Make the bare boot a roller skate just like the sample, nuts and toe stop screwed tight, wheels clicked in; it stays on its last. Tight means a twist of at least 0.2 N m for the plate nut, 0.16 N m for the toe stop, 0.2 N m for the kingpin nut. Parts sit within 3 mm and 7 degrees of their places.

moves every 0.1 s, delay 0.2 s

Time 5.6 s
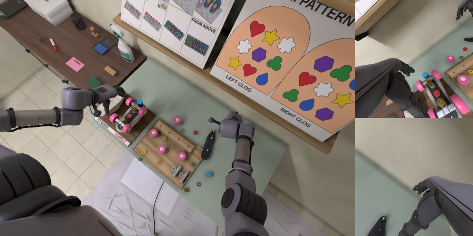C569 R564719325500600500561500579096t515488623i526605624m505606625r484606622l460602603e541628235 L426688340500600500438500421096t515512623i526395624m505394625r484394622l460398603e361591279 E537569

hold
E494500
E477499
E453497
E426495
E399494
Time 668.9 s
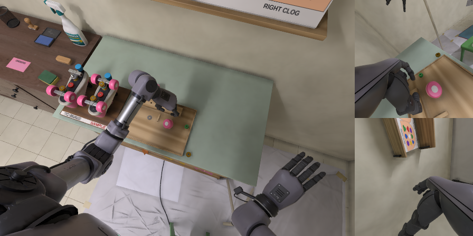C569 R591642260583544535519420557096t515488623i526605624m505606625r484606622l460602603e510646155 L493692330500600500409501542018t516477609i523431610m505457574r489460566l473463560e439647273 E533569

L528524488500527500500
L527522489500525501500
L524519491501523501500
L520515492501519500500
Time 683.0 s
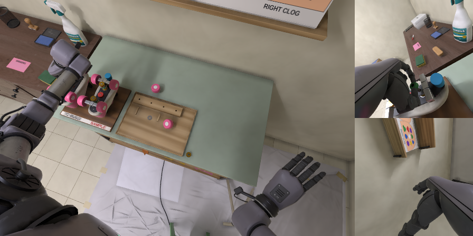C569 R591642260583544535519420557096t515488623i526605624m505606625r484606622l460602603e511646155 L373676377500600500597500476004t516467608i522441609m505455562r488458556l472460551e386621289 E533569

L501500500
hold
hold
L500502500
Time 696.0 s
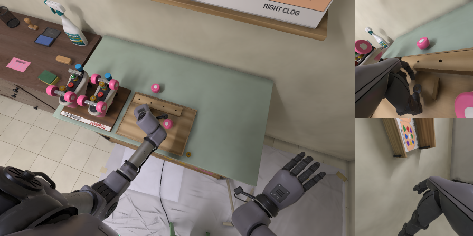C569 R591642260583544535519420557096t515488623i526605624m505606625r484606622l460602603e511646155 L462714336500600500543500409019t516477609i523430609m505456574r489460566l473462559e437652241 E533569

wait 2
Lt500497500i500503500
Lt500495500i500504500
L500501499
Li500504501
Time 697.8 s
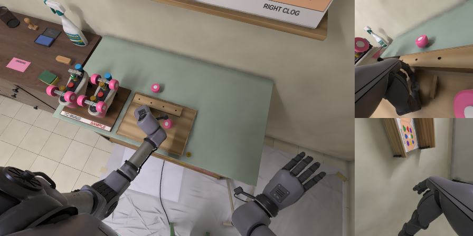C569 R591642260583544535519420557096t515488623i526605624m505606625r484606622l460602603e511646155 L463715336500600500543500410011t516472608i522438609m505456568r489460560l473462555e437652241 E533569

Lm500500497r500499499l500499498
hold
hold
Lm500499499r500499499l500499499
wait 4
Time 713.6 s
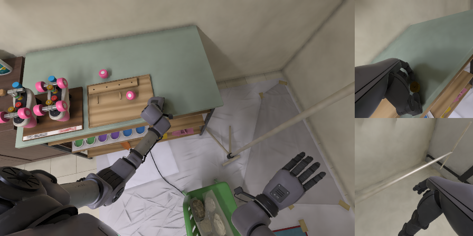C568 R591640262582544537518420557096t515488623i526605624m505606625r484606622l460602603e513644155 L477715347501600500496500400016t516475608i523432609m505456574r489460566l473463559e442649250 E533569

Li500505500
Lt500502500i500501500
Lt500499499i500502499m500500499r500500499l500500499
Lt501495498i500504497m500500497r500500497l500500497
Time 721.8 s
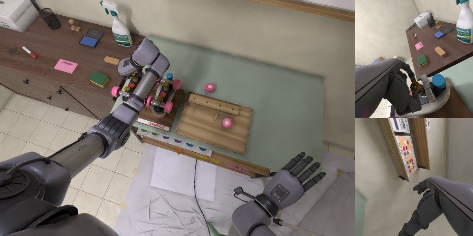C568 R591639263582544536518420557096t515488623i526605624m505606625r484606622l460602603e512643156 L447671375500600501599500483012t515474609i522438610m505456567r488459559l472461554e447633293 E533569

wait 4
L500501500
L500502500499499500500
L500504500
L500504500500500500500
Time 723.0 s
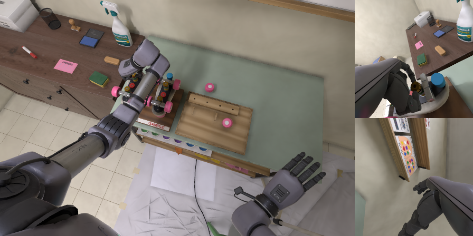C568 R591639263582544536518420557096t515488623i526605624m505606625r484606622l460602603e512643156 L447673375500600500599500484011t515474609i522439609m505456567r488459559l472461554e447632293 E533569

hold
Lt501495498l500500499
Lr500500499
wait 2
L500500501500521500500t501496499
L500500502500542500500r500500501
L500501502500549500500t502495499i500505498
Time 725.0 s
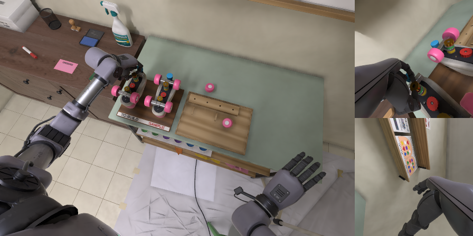C568 R591639263582544536518420557096t515488623i526605624m505606625r484606622l460602603e512643156 L448673377499600501424500435010t515472608i522438609m505455563r488458556l472460551e399626289 E533569

L500500499499547500500
L500500499499548500500
L501500499500549500500
L501500499500545501500
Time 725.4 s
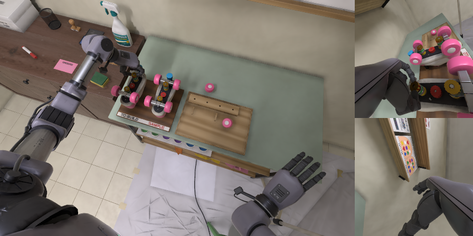C568 R591639263582544536518420557096t515488623i526605624m505606625r484606622l460602603e512643156 L448673377500600501400500501010t515472608i522438609m505455563r488458556l472460551e412620304 E533569

L501500498500542501500
L501499498499530501500
hold
hold
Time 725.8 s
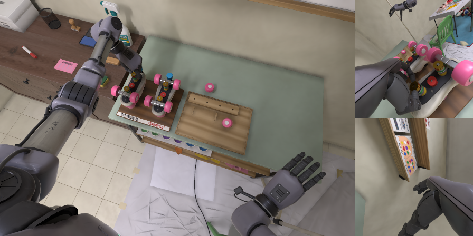C568 R591639263582544536518420557096t515488623i526605624m505606625r484606622l460602603e512643156 L449673377501600501421501561011t515472608i522438609m505455563r488458556l472460551e432608317 E533569

hold
Lt502493498i500507497
L499500500500495501500t501497499i500503499
L499502501500480501500t500501500i500500501
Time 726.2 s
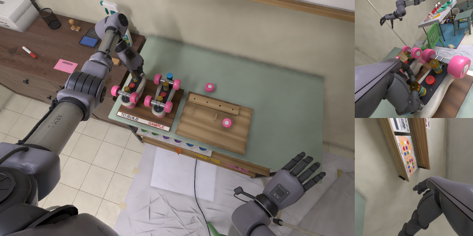C568 R591639263582544536518420557096t515488623i526605624m505606625r484606622l460602603e512643156 L449673376500600500424500565011t515472608i522438609m505455563r488458556l472460551e433607318 E533569

L498503501500464500500i500499500
L498502501500456500500t500501500
L498500501500453499500t500501500i500499499
L499500501501451499500t500503500i500499499
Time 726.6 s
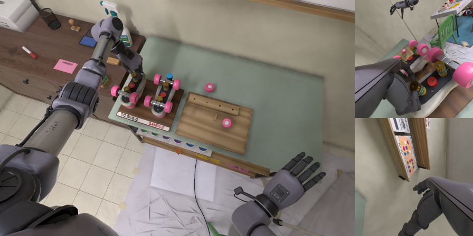C568 R591639263582544536518420557096t515488623i526605624m505606625r484606622l460602603e512643156 L449674377499600500406499533012t515473608i522437610m505455563r488458556l472460551e417618307 E533569

L499500500501451499500t500505500i500497499
L499500500501452499500t500503500i500496500
L500500500501454499500t500501500i500497500m500500501r500500501l500500501
L500500500501455499500t500499500m500501505r500501505l500501504
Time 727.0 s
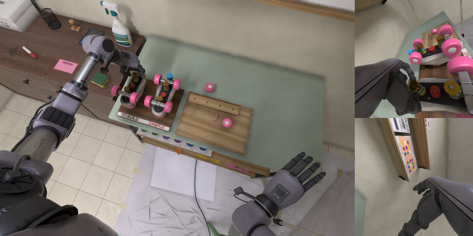C568 R591639263582544536518420557096t515488623i526605624m505606625r484606622l460602603e512643156 L448674377498600499408498462018t515477608i523434609m505455563r488458556l472460551e400625292 E533569

L500501499501453499500t501498500i500499500m500502507l501503505
L499500499501453500500m500502508r500501505l501502506
L499500500501450500500m500500506r500501505
L500500500501451501500m500499504l500500503
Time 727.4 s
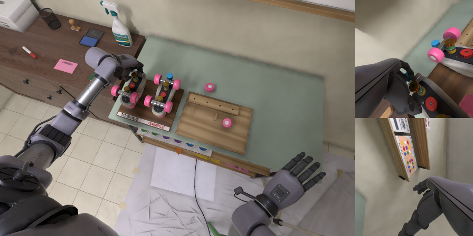C568 R591639263582544536518420557096t515488623i526605624m505606625r484606622l460602603e512643156 L448674377500600499453499412017t515476608i523432609m505457569r488459561l473462555e404634281 E533569

L500500499501450501500r500501503l500500502
L500500499500449501500
L500500499500450501500m500500501
L501500499500450502500
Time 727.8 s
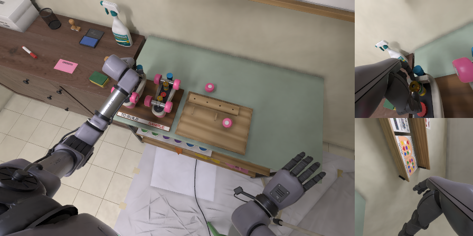C568 R591639263582544536518420557096t515488623i526605624m505606625r484606622l460602603e512643156 L447674376501600500526499403017t516476608i523431609m505456574r489460565l473462559e423640279 E533569

L501500498500451502500
L502500499500451501500
L501499499500453501500
L501499499499470501500
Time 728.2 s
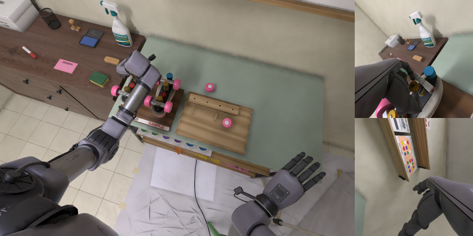C568 R591639263582544536518420557096t515488623i526605624m505606625r484606622l460602603e512643156 L447674376501600500585499447017t516476608i523431609m505456574r489460566l473462559e442637288 E533569

L501499500499489501500
hold
hold
Lt500499500i500501500
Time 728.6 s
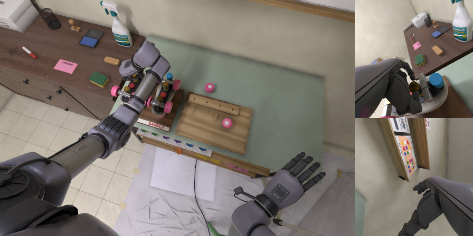C568 R591639263582544536518420557096t515488623i526605624m505606625r484606622l460602603e512643156 L448674375500600500598500481017t516476608i523431609m505456574r489460566l473462559e447633293 E533569

L499500500t500495500i500504500
L499500500
Lt500501500i500504500
L499500501i500504501
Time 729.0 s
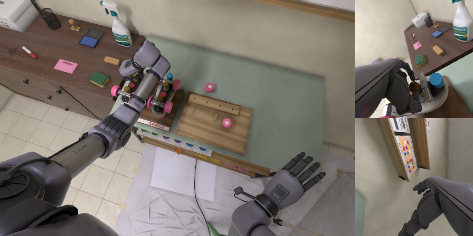C568 R591639263582544536518420557096t515488623i526605624m505606625r484606622l460602603e512643156 L448674375500600500598500481013t516473609i523434609m505456574r489460566l473462559e447633293 E533569

Li500504501
Li499505500
Li499506500
Lt500498500i500502499
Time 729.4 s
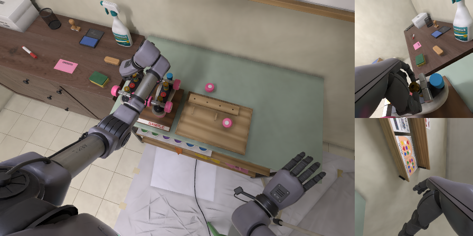C568 R591639263582544536518420557096t515488623i526605624m505606625r484606622l460602603e512643156 L447674376500600500598500481013t515476609i522439610m505456574r489460566l473462559e447633293 E533569

Lt501495498i500503497m500500498r500500499l500500499
Lt501492497i500505496m500500497r500500497l500500497
Lt501492497i500507496m500500497
Lm500500497r500500497
Lt501494498m500500497r500500497l500500498
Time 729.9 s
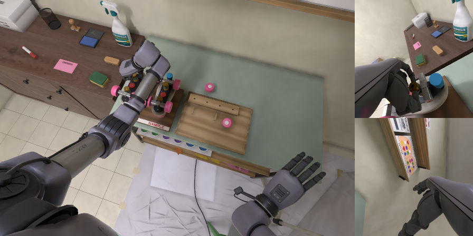C568 R591639263582544536518420557096t515488623i526605624m505606625r484606622l460602603e512643156 L447674376500600500598500481011t515473608i522439609m505456572r489460563l473462557e447633293 E533569

L500500500500499500500t501495498i500506497m500500497l500500498
Lt501498499i500504498m500500497r500500497l500500498
L499500500t501499499m500500497l500499498
Lm500500497r500499498
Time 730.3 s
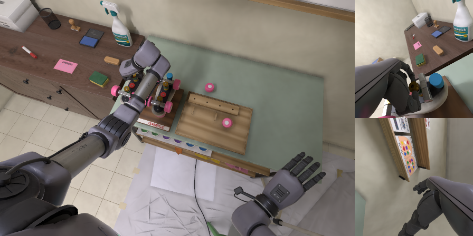C568 R591639263582544536518420557096t515488623i526605624m505606625r484606622l460602603e512643156 L448674376500600500598500481011t515473608i522439610m505456568r489460560l473462555e448632293 E533569

L499500500500503500500
L499500501500519500500i500504499r500498500
L499500501501539500500
L498500501501548500500t500498499m500500501
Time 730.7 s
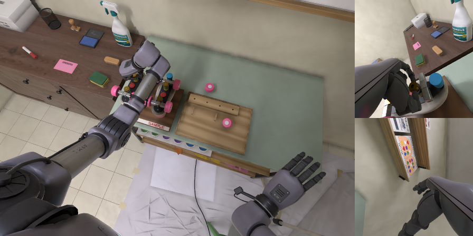C568 R591639263582544536518420557096t515488623i526605624m505606625r484606622l460602603e512643156 L447674376500600500595500469011t516474608i522439609m505456565r488459558l473461553e445634291 E533569

L499500501500551500500t500497499i500504498m500499500r500500499
L500500501500551500500t499496498i499505497m500499499l500499499
L500500501501550500500t499495498m500499498r500499498l500499498
L500500501500550499500i500506497
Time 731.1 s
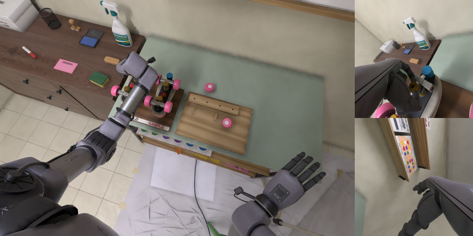C568 R591639263582544536518420557096t515488623i526605624m505606625r484606622l460602603e512643156 L447674376499600500549500413011t516473608i522440610m505456565r488458558l473461553e429641280 E533569

L500500501500550499500t500494498i499507497m500500499
L500499501500551499500m500500499r500500499
L500499501500551499500
L500500501500549499500
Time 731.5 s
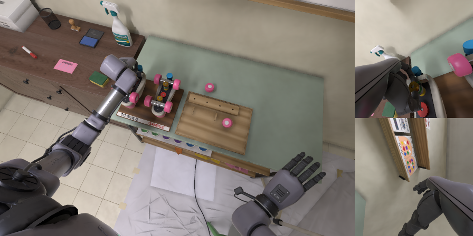C568 R591639263582544536518420557096t515488623i526605624m505606625r484606622l460602603e512643156 L448674377498600500475500403011t516473608i522440609m505455563r488457556l472460551e408636280 E533569

L500499501499547499500
L501499501499546498500
L501499501499547498500
L500499501500547499500
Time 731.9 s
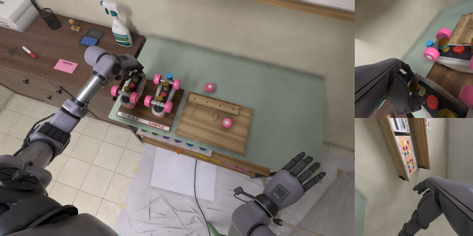C568 R591639263582544536518420557096t515488623i526605624m505606625r484606622l460602603e512643156 L448674377499600500417499444010t516473608i522440609m505455563r488457556l472460551e400627289 E533569

L501499501500549499500
L501500500499550500500
L501500500499550500500
L502499499499544500500
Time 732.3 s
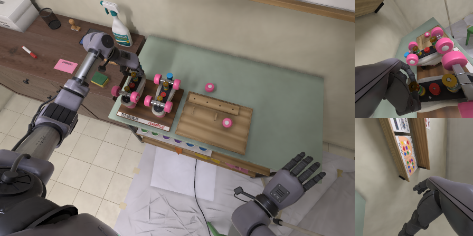C568 R591639263582544536518420557096t515488623i526605624m505606625r484606622l460602603e512643156 L448674377499600501401499513010t516473608i522440609m505455563r488457556l472460551e413620304 E533569

L502499499499537500500
L502500499499530501500
L502499499499519501500
hold
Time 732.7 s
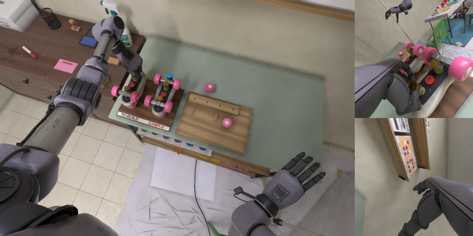C568 R591639263582544536518420557096t515488623i526605624m505606625r484606622l460602603e512643156 L449674377500600501424500564010t516473608i522440609m505455563r488457556l472460551e433607318 E533569

hold
L501499500
L501499500500500500500
hold
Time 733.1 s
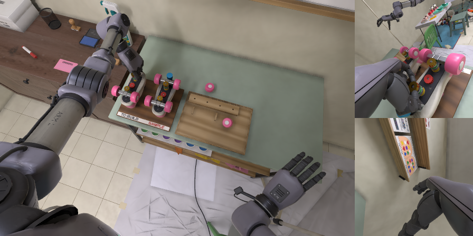C568 R591639263582544536518420557096t515488623i526605624m505606625r484606622l460602603e512643156 L449674376500600500428500569010t516473608i522440610m505455563r488457556l472460551e436604320 E533569

hold
L501499501500499500500t500497499i500504498
L500499501500496500500t500499500i500501500
L499500502500484500500t500501500i500499500
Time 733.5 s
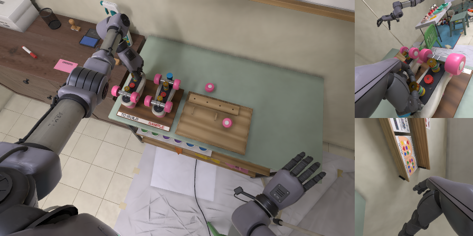C568 R591639263582544536518420557096t515488623i526605624m505606625r484606622l460602603e512643156 L449674376500600500427500568011t515473608i522439610m505455563r488457556l472460551e435605319 E533569

L500500502500472500500
L499500501500463500500t500501499i500500499
L498500501500456499500t500501500
L498500500500451499500t500504500i500498500
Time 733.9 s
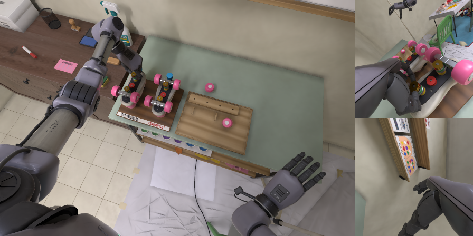C568 R591639263582544536518420557096t515488623i526605624m505606625r484606622l460602603e512643156 L449674377499600500407498537013t515474608i522437610m505455563r488457556l472460551e422616310 E533569

L499500499500450499500t501506500i501494499m500501504r500501503l500501503
L500500499501452498500t501503500i501493499m500500506r500502506l500501504
L499500500501452498500t500499500i500495500m500500506r500503507l500501505
L498501500501453499500t500497500i500499500m500500506r500501506l500501505
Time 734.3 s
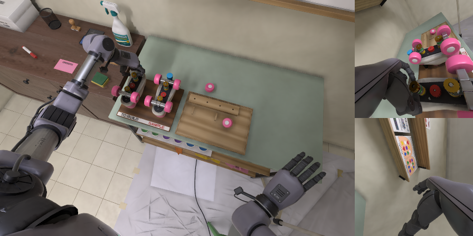C568 R591639263582544536518420557096t515488623i526605624m505606625r484606622l460602603e512643156 L448674377499600500406499465020t516479608i523432609m505456566r488458559l473461554e402624294 E533569

L499501500501454500500m500501505r500501504
L500501499501452500500i500501500m500501504
L499501499501450500500l500500501
L499501499501449500500r500500501
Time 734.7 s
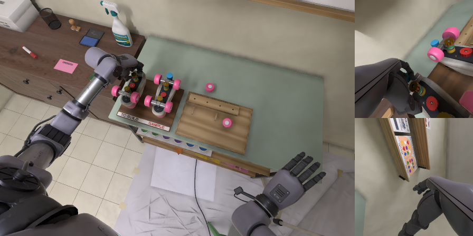C568 R591639263582544536518420557096t515488623i526605624m505606625r484606622l460602603e512643156 L448674377500600500452499412018t516476608i523431609m505457573r489460565l473462559e402632283 E533569

L499500499500448500500
L499500499500449501500
L499500499500450502500
L500501498500450501500
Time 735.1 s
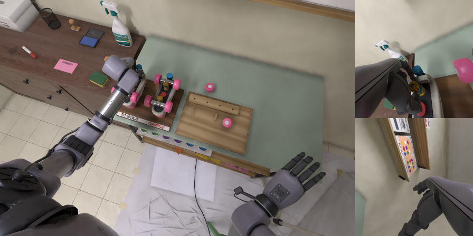C568 R591639263582544536518420557096t515488623i526605624m505606625r484606622l460602603e512643156 L447674377501600500527500404017t516476608i523431609m505457574r489460566l473462559e421640279 E533569

L501501498500448501500
L501500499499448502500
L501500499499449501500
L501499499500458501500
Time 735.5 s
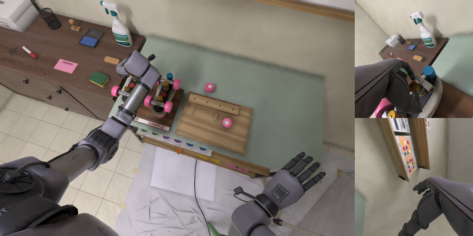C568 R591639263582544536518420557096t515488623i526605624m505606625r484606622l460602603e512643156 L447674376501600500586499448017t516476608i523431609m505457574r489460566l473462559e440638286 E533569

L500499499499478502500
hold
L500500499
hold
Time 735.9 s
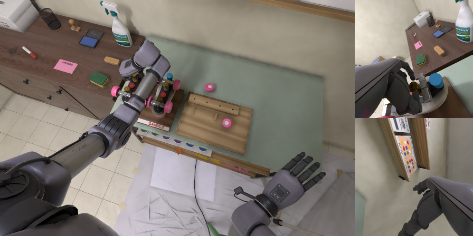C568 R591639263582544536518420557096t515488623i526605624m505606625r484606622l460602603e512643156 L447674376500600500599500484017t516476608i523431609m505457574r489460566l473462559e448632294 E533569

Lt500498500i500503500
L500500499t500496500i500505500
hold
L500501499t500497500i500505500
